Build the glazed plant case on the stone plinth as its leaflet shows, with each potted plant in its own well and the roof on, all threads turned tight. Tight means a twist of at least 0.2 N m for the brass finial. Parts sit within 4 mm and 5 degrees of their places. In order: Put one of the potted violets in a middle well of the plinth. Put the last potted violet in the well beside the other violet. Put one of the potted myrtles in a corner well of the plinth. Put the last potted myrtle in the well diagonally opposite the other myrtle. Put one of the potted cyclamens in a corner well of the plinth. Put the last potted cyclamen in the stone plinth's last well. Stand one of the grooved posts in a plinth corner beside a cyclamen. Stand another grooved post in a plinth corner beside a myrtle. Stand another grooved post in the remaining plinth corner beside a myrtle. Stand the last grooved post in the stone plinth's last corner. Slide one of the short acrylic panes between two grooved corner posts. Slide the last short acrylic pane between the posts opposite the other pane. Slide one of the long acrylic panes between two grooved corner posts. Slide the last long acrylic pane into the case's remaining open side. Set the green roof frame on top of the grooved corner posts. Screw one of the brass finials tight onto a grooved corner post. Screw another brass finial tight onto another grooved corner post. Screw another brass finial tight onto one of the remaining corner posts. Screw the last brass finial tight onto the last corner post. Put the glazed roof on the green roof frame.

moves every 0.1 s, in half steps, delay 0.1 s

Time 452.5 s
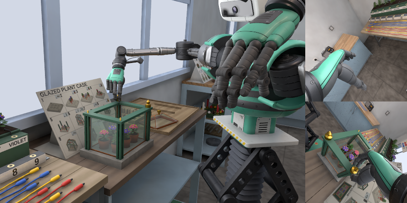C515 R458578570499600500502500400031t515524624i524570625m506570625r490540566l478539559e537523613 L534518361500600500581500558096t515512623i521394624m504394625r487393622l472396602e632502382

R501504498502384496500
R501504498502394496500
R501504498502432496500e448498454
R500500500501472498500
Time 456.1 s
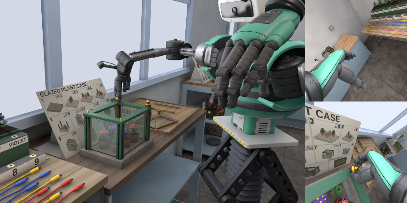C515 R458579570500600500480500598016t514530624i524563625m506561624r490543556l478541551e524522605 L534518361500600500581500558096t515512623i521394624m504394625r487393622l472396602e632503382

R497498501501498498500t502508498i499496499m500497499
R497496501500494500500t499500500i500501500m500501500
R500496500500482500500t500499500
R500494500500464500500t500499500i500502500m500502500
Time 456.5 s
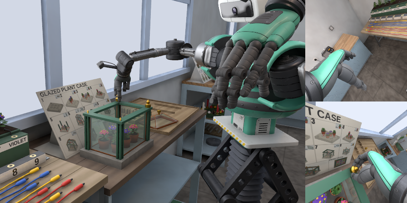C515 R458579570500600500477500597019t513528624i524564625m507562624r490543556l478541551e524522605 L534518361500600500581500558096t515512623i521394624m504394625r487393622l472396602e632503382

R502496501498432499500t501499500i500502500m500502500
R502496501498404499500t500497500i500503500m500503500
R502496501500388500500t501495500i500504500m500507500r500499502l501498502
R502498501500384500500t501496500i500504500m500506500r500498506l501498505
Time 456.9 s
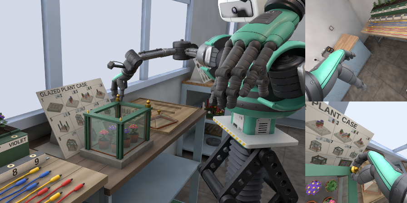C515 R458578570501600500433501574025t514526624i524567625m507565625r490543556l478541551e533522611 L534518361500600500581500558096t515512623i521394624m504394625r487393622l472396602e631503382

R502500501500382500500t501498500r500499504l501498505
R499500502497384501500r500499507
R499498502497390501500l500500502
R499500502497398501500l500500502
